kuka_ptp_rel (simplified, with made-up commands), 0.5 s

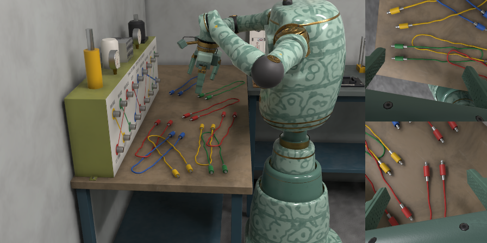R joints 78 51 -76 134 90 -82 46, 406 -101 1018, 31 42 -85, 86 -51 5, 110. L joints 82 76 -54 132 139 -129 101, 371 328 1112, 18 0 -98, 0 -100 0, 110. Torso joints 348. Base. Camera 240 1773 1586, 12 -91 -39, -99 -12 -3

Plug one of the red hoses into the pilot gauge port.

R: PTP_REL {A1 -1.36, A2 0.67, A3 0.34, A4 0.75, A5 4.46, A6 -5.23, A7 4.79}
L: PTP_REL {A1 0.10, A2 -0.06, A3 -0.03, A4 -0.03, A5 0.11, A6 -0.11, A7 0.10}
